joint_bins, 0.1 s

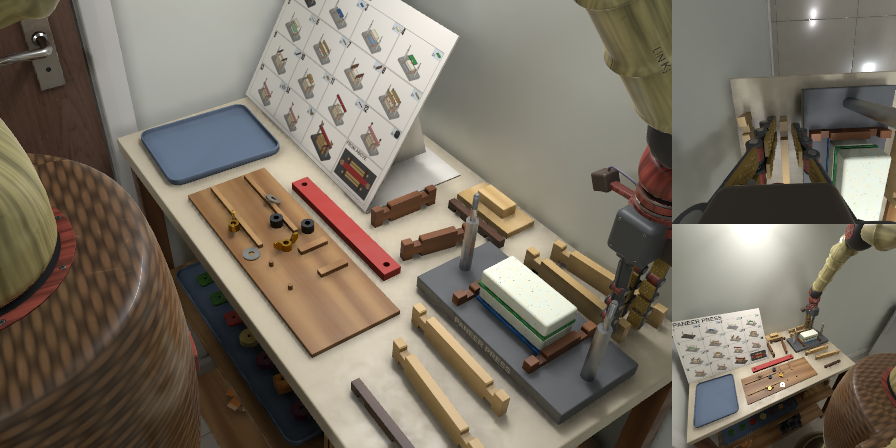R joints 8 58 23 61 0 37 74, 731 -98 40, 0 0 -100, -99 -14 0, 23. Torso joints 404. Camera 140 -510 732, 32 69 -66, 91 -42 0

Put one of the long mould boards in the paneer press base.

128 128 128 128 128 128 128 45 128
